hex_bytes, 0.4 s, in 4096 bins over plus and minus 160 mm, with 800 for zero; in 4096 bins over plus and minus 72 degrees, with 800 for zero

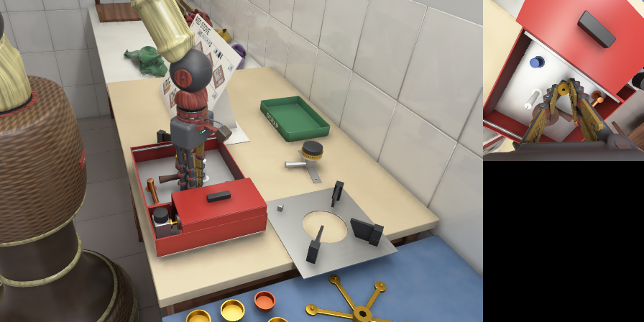R -81 575 703, 0 100 0, -51 0 -86, 25. Base. Camera 632, 3 58 81, 100 -5 0

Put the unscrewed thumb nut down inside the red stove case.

80480B7F98017FE8E9B43800800800
